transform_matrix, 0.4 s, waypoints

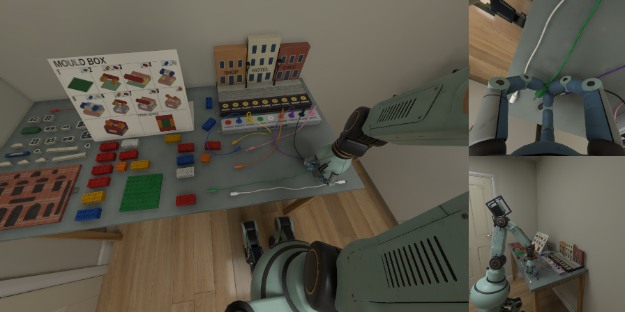R 242 -125 32, 0 0 -100, 100 1 0, 9, tips 0 -15 132, 8 7 130, -9 8 130. Base. Camera 51 202 552, 49 -6 -87, -12 -99 0
matrix: -0.011 1.000 -0.002 0.242 1.000 0.011 -0.001 -0.125 -0.001 -0.002 -1.000 0.032; gripper: 0.009; thumb: 0.000 -0.015 0.132; index: 0.008 0.007 0.130; middle: -0.009 0.008 0.130
base: 0.000 0.000 0.000

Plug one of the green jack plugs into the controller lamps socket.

matrix: -0.011 1.000 -0.004 0.245 1.000 0.011 -0.001 -0.126 -0.001 -0.004 -1.000 0.047; gripper: 0.000; thumb: 0.000 -0.006 0.127; index: 0.001 0.001 0.125; middle: -0.001 0.001 0.124
